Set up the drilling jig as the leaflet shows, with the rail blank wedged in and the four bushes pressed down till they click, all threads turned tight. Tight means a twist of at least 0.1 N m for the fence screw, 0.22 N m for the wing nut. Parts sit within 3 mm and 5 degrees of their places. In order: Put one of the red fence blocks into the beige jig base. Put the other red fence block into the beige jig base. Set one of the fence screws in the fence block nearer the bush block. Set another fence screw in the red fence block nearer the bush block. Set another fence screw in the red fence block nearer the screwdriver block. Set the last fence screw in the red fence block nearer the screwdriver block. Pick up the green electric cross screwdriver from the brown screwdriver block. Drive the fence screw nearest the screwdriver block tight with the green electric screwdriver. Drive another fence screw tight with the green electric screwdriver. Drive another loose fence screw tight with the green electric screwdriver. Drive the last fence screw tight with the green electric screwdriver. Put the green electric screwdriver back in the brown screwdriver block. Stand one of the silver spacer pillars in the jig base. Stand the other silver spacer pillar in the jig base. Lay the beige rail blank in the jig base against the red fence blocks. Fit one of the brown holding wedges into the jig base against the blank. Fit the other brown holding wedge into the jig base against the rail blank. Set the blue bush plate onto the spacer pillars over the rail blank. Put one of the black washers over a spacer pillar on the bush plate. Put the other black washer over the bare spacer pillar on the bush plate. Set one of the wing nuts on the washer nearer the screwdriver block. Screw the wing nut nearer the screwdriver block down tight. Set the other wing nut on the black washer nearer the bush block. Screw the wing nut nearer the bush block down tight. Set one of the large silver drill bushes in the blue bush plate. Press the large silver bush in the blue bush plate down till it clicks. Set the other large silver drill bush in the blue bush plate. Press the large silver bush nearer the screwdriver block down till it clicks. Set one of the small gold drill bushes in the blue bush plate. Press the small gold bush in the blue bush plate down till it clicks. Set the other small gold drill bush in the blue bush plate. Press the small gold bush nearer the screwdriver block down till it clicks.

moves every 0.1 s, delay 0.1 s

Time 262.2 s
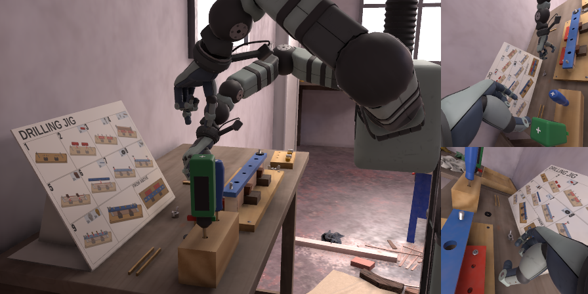C513 R489588532520594471419500442021t513516591i514563592m505537562r492534555e550514605 L492534458499600501569501427026t512487604i513434605m505464562r491466555e551507396

R487512453500503501500
R489512453500503501500
R491512452501503501500
R494513452501503500500
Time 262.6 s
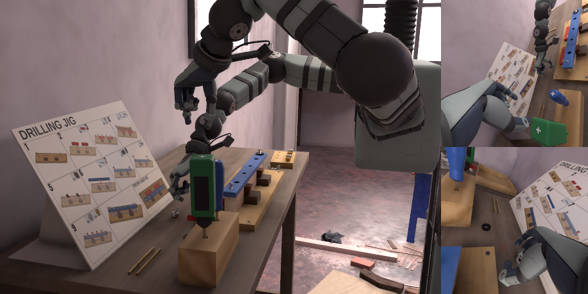C513 R483594511519594471416500446021t513516591i514563592m505537562r492534555e541519588 L492534458499600501569501427026t512487604i513434605m505464562r491466555e551507396

R498514453500503500500e490517457
R504513458500503501500e494518466
R509511466500502501500
R511509478500502501500
